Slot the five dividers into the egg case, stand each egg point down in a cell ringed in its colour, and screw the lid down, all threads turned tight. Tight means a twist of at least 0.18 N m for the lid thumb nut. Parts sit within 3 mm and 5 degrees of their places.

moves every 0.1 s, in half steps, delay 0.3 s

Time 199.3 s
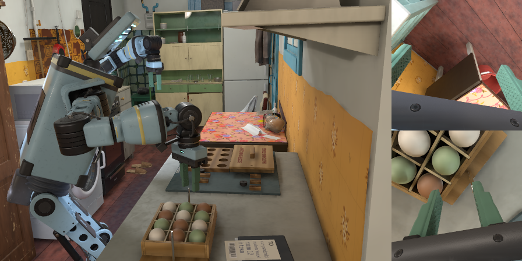C515 R496608506501600500435500576040e420561489 L449562706501600500458500591110e393527755

R550500598500482500500
R552500599500482498500
R552500597502484498500
R552500597502484500500
R550502598500482500500
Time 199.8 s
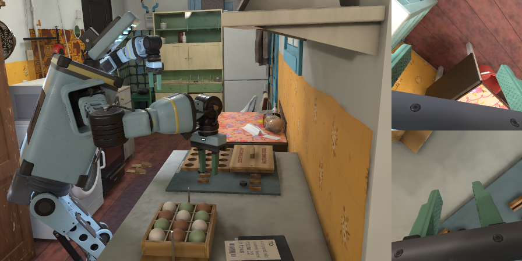C515 R510607533500600499424500564040e442558495 L449562706500600500458500591110e393527755

R550502598500482500500
R550500598500482500500e575486565
R550500598500482500500e569484570
R552498597502482498500
R550500598502484498500
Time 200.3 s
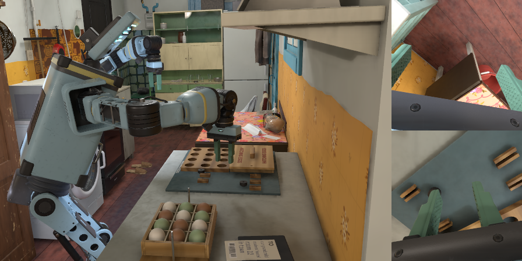C515 R525608559499600500414500551040e464555508 L449562706500600500458500591110e393527755

R550500598500484500500
R550500598500482500500
R550500598500482498500
R549500596500482498500e538494603
R547502596500484500500e531494612
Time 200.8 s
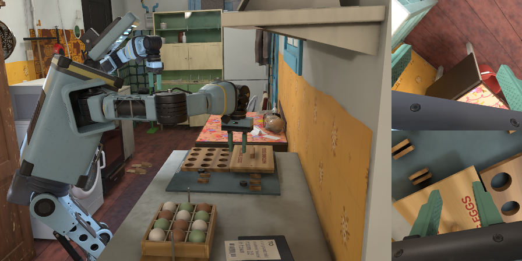C515 R539607585499600500407499537040e482553530 L449562706501600500458500591110e393528755

R547502592502484500500
R542502582500484498500
R530502559500490498500
R520504536500494498500
R511502515
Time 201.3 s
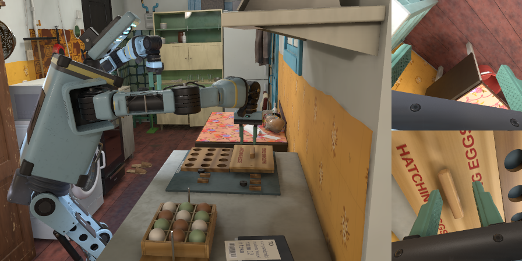C515 R552608611499600500402499521040e493552560 L449562706500600500458500591110e393527755

R504500504
hold
hold
R501514494
R501528490
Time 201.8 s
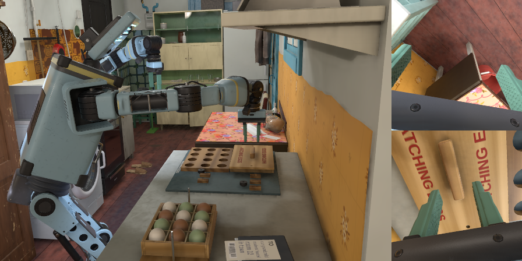C515 R556608618500600500401500517040e494553574 L449562706500600500458500591110e393527755

R501544488
R503552488
R501546492
R500534498
R500518500
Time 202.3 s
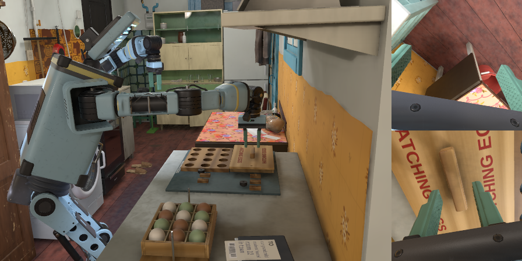C515 R556615616500600500401500517040e494556572 L449562706501600500458500591110e393527755

hold
hold
R500500500500500500460
hold
hold
hold
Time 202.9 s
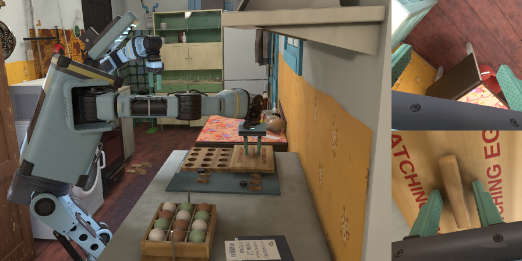C515 R557621615500600500401500517040e494560571 L449562706501600500458500591110e393527755

hold
hold
R500496500
R500484500
R500468500
R500448502e500468500
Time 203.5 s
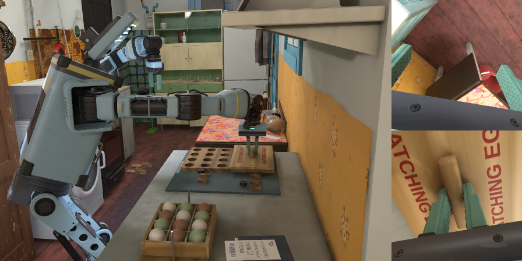C515 R557621615500600500401500517018e494560571 L449562706500600500458500591110e393527755

R498430498
R490414483
R482416462
R469444433
R459476410502498502500
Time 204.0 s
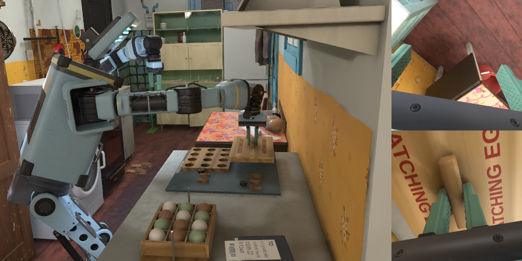C515 R556609615500600500401500517018e494554571 L449562706500600500458500591110e393527755

R454494398e473496382
R452496398e463496387
R450498398e460502397
R452500398498500500500e450508400
R452498398e447508409
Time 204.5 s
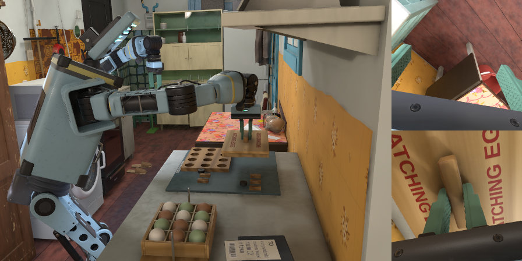C515 R546599594500600501401500516018e489549546 L450562706500600500458501591110e393527755

R452500398e441510413
R452498398e438510422
R452498398500498502500
R452496398
R452500398
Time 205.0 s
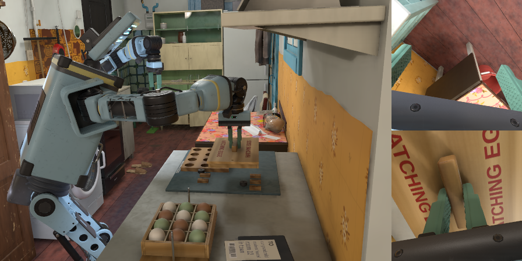C515 R532599566501600500401501516018e475551520 L449562706500600500458501591110e393528755

R452498400
R452498400
R452498398
R450498400
R450498400e428520467
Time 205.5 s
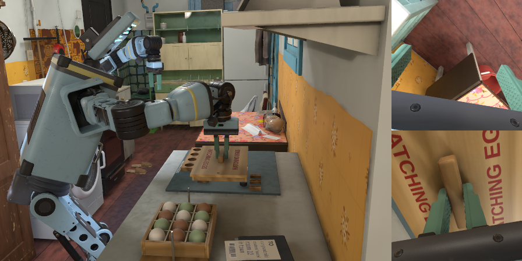C515 R519599539500600500401500515018e455555502 L449562706500600500458501591110e393527755

R452498400e431522473
R452498400e436520478
R452498398498498502500e438514484
R450500400e439500488
R452498402500500500500e437482488
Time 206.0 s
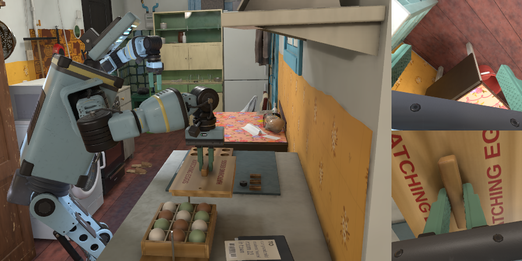C515 R506599512501600500401500515018e435560493 L449562706500600500458501591110e393528755

R455498406e445478491
R458498414e455476494
R470500439e470482497
R482500464498500500500
R492500485
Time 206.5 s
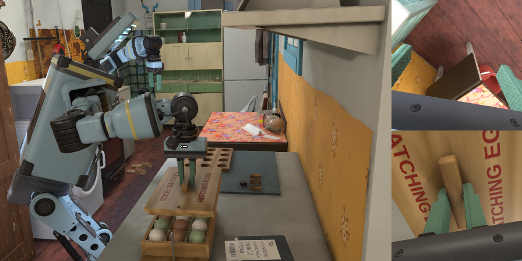C515 R492599485500600500401500514018e418559489 L449562706500600500458501591110e393527755

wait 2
R500498500
R502502500
R502508500
R502510500
R502510498500498500500
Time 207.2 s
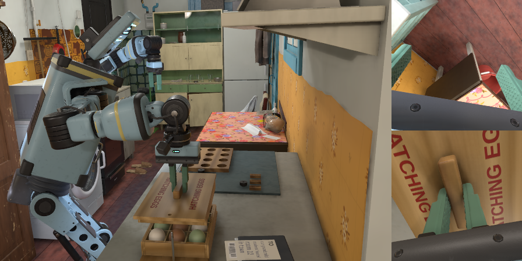C515 R489599478500600500401500514018e414556489 L449562706500600500458500591110e393527755

R500508500
R500508500
R500510500
R500510500
R498510500
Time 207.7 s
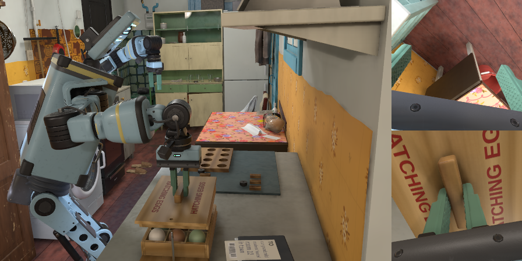C515 R489602478500600500401500513018e414557489 L449562706500600500458500591110e393527755

R498508500
R500508500
R500510500
R500510500
R500506500
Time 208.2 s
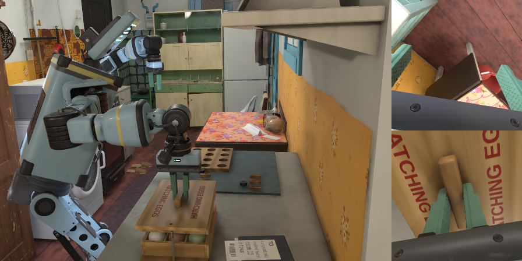C515 R489605478500600500401500513018e414557489 L449562706500600500458500591110e393527755

R500504500
R500506500
R500506500
R500506500
R500508500
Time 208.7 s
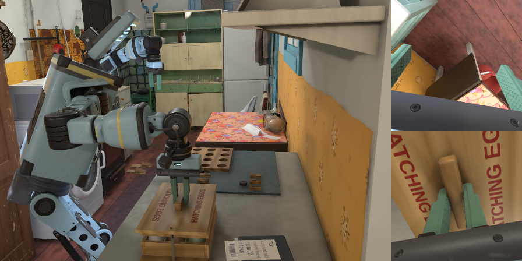C515 R489608478500600500401500513018e414557489 L449562706500600500458500591110e393527755

R500510500
R500510502
R498508502
R498506500
hold
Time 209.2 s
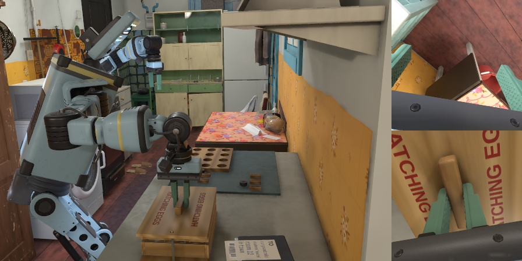C515 R489611478500600500401500513018e414557489 L449562706500600500458500591110e393527755

hold
hold
R500500500500500500522
hold
hold
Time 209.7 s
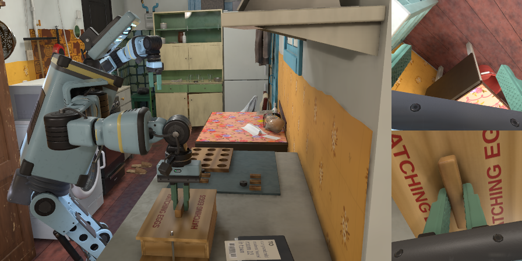C515 R489612478500600500401500513018e413557489 L449562706500600500458500591110e393527755

hold
R500494500
R500482500
R505466510e508502501
R514452525500502500500e516500500
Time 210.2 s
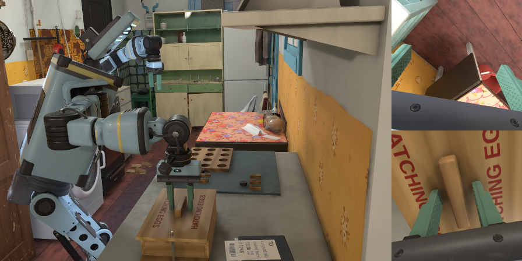C515 R489612478500600500401500513040e413557489 L449562706500600500458500591110e393527755

R531458547e528498501
R547476570500502500500e543494504
R552498585500502502500e559500508
R557498589e559500510
R557500589500504500500e564498514
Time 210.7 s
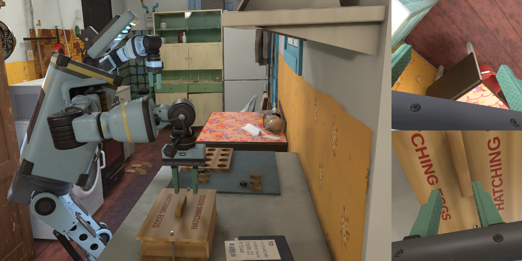C515 R494603485501600500401501514040e416557489 L449561706501600500458501591110e392526755

R555500589e566498518
R555502591500502500500
R557500591
R555500589502502500500
R555500587502504500500
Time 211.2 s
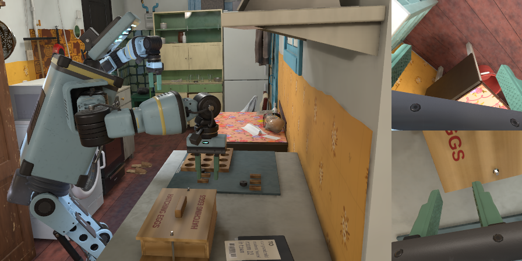C515 R509603509500600499401500517040e433557492 L449562706500600500458500591110e393528755

R555500589
R555500591500502498500
R555502589
R555502587500504500500e572494557
R550514582
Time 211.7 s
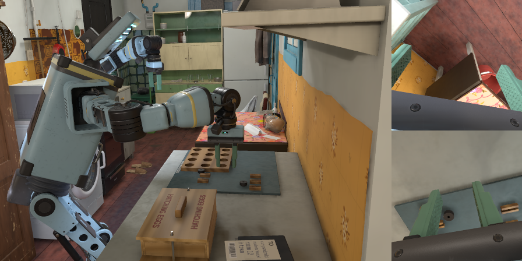C515 R525602533500600500402500519040e453556501 L449562706500600500458500591110e393528755

R543536570
R529566545
R514580519
R502574502
R500552498
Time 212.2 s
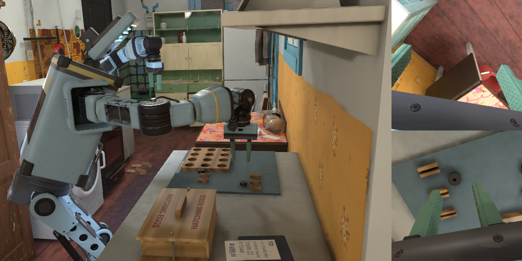C515 R538608555499600500402499521040e471557515 L449562706500600500458500591110e393527755

R500526500
R500510500
hold
hold
hold
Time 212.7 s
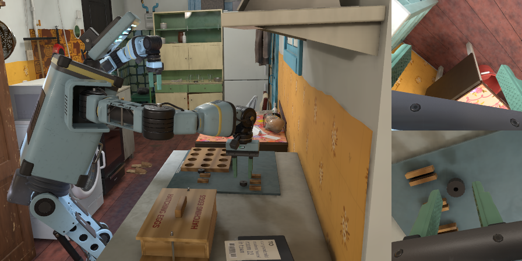C515 R539622556500600500402500521040e473561518 L449562706501600500458500591110e393527755

R500502502500504500500
R502506504500508500500
R502508504500510500500
R504512504500512500500
R504520504500510500500
R502528504500508500500
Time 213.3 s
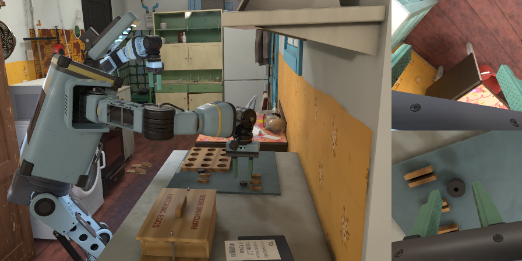C515 R540623556500600500403500525040e473561518 L449562706500600500458500591110e393527755

R500528502
R500522500
R500514500
hold
hold
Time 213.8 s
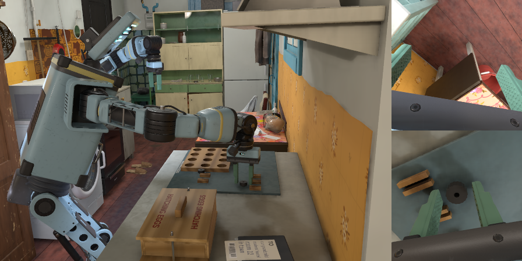C515 R540629557500600500405500532040e474563519 L449562706500600500458500591110e393527755

R500498500500500500479
hold
hold
hold
R500498500
R500486500500500500491
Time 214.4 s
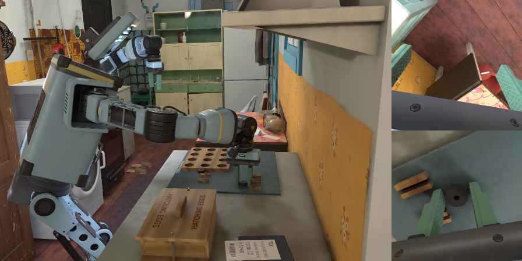C515 R540630557500600500405500531026e474564519 L449562706500600500458500591110e393527755

R500470500
R500450500e495478494
R500432500
R500412498
R493404491500498500500
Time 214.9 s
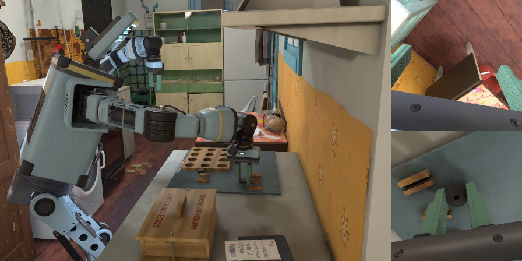C515 R540627557500600500405500531025e474563519 L449562706500600500458500591110e393527755

R480418460500490500500
R465446427500484500500
R455474408500482502500
R452492402500478502500
R452500400500478500500
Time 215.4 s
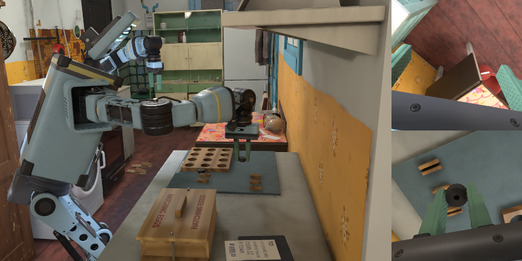C515 R538605553501600500404501528025e471557515 L449562706500600500458501591110e393527755

R452500398498478500500
R450500398498478502500
R452500400500478502500
R452500400500478500500e434504466
R450498398500478500500e437508472
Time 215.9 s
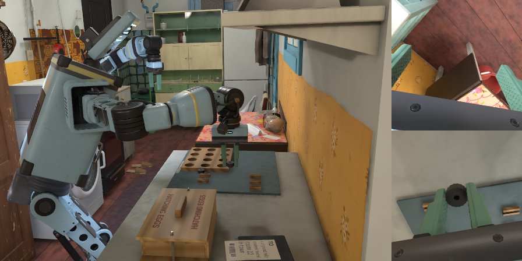C515 R525602527500600500400501509025e453556501 L449562706500600500458501591110e393527755

R450498398500478500500e442504478
R452500400500478500500e444502481
R452500400498478500500e448502485
R450500400498478500500e457504488
R450500400500478502500
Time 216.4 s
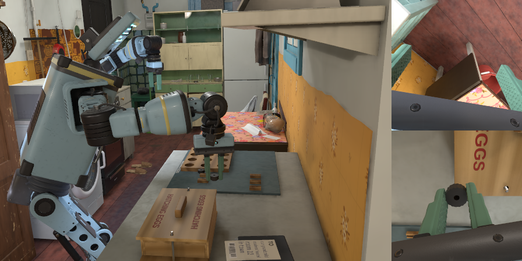C515 R511602500500600500401500488025e435556493 L449562706501600500458501591110e393527755

R450500400500478502500
R450498400500478500500
R450500400500478500500
R455500406498478500500
R458500414498480500500
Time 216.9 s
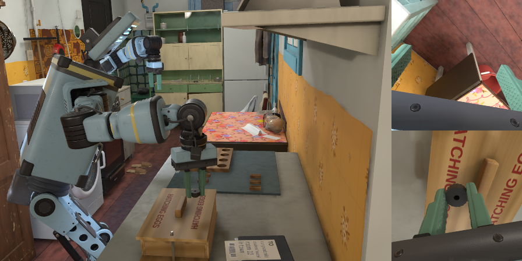C515 R498602473500600500405500467025e424557490 L449562706501600500458501591110e393528755

R468502437498486500500
R482504462500492500500
R492504483500496500500
hold
R500500500
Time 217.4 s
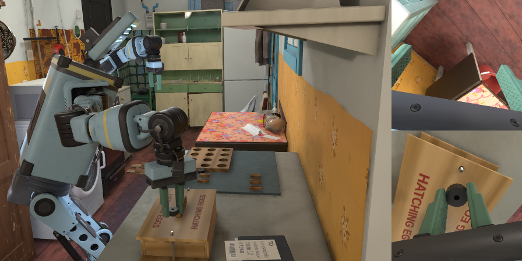C515 R486602449500600500413500451025e421555489 L449562706501600500458501591110e393528755

hold
hold
R502510498
R504520498
R504528498
R502532498
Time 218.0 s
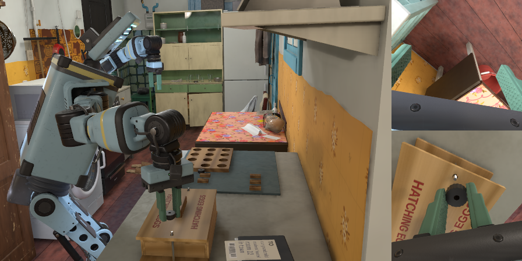C515 R485602447500600500414500450025e421555490 L449562706500600500458500591110e393528755

R500526500
R500516500e496510500
R500510500e498510500
R500510500498502500500
R500508500498520500500
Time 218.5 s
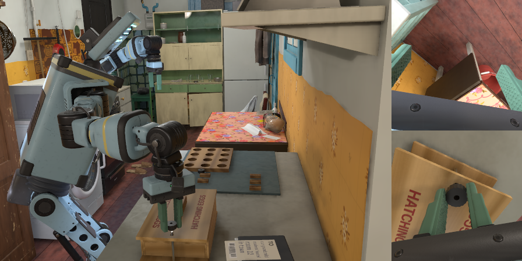C515 R485609446500600500414500450025e422557490 L449562706500600500458500591110e393528755

R500504500500544500500
R500504498500572500500
R500502500500592500500
R500504500500600500500
R500504500498602500500e500508500
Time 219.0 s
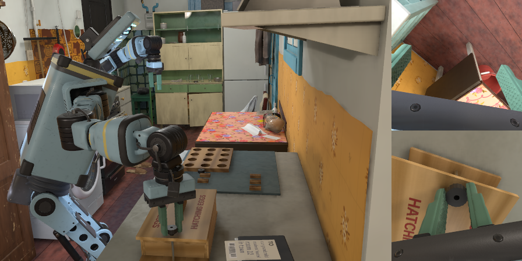C515 R485612446500600500407500464025e422558490 L449562706500600500458500591110e393527755

R500504500498604500500
R500504500500604498500
R498504500500602498500
R498504500500602500500
R498504500500604500500
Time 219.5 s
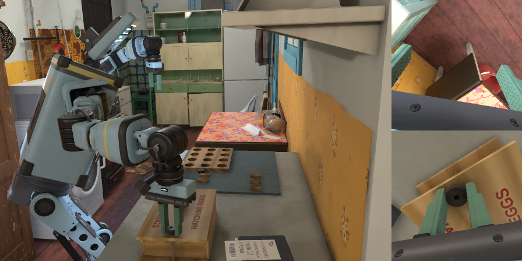C515 R485612446500600500415500553025e422559490 L449562706500600500458500591110e393528755

R498504500500604500500e500508500
R498504500500602500500
R498504500500602500500
R498504500500602500500
R498504500498604500500
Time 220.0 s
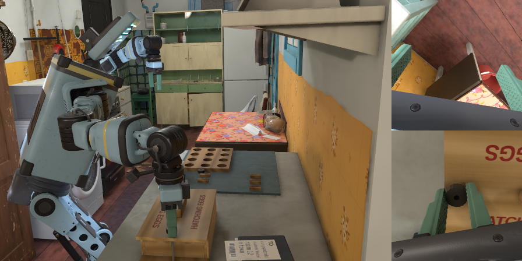C515 R486612446500600500495500600025e422559490 L449562706500600500458501591110e393528755

R500504500498604500500
R500504502500602500500e500504500
R500504502500602500500
R500504502500602500500
R500504500498602500500e496506502
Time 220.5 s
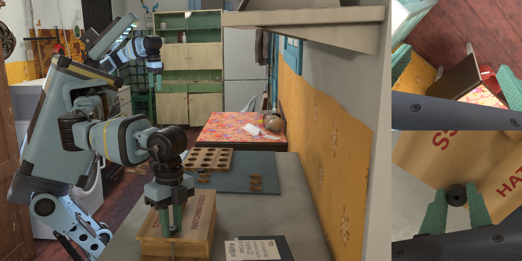C515 R485612446500600500580500560025e422558490 L449562706501600500458501591110e393528755

R500504500498604500500
R500504502500604498500
R500504502500602498500
R500504500500602500500
R500504500500604500500e498508502
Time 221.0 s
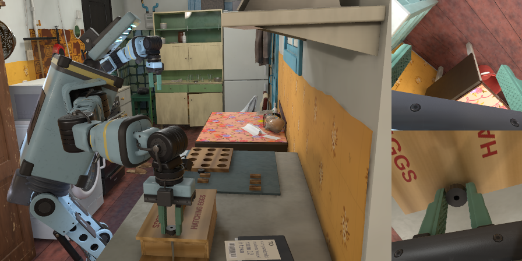C515 R485612446500600500595500469025e422559490 L449562706500600500458500591110e393528756

R500504500498604498500
R500504500498598500500
R500504500500580500500
R500504500500558500500
R500504500500532500500
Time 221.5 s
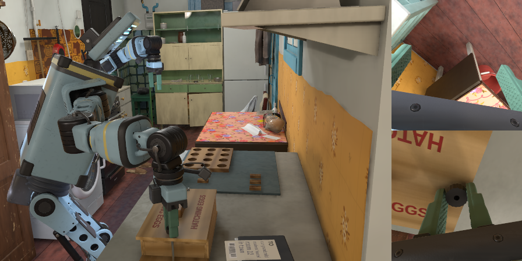C515 R485612446500600500528500404025e422560490 L449562706500600500458501591110e393528755

hold
hold
R500502500500478500510
R500500500500452500509
R498500500500422500500e498504498
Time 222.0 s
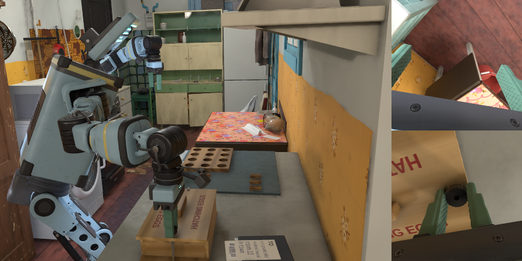C515 R485612446500600500482500402025e422560490 L449562706501600500458501591110e393528755

R498498500500402500500
R500498500500394500500
R500500500502394500500
R500500500502394502500
R500500500500394502500e502500500
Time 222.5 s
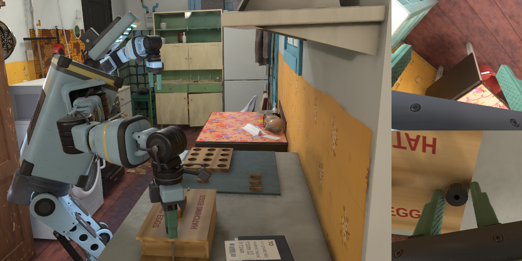C515 R485612446500600500535500406034e422560490 L449562706501600500458500591110e393527755

R502500500500392500500
R500500500500392500500
R498500500500394502500
R500500500502394502500e502502502
R502500500502392500500
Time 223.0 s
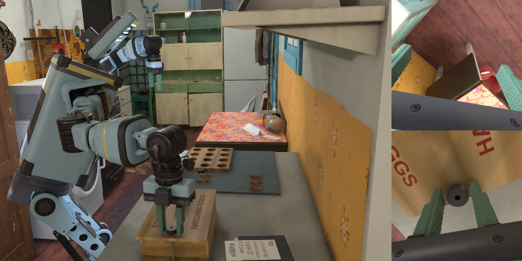C515 R485612446500600500598500479034e422559490 L449562706501600500458501591110e393527755

R502500500500392500500
R500500500500394500500
R498500500500394502500
R498500500500394502500e500506500
R500500500500392502500
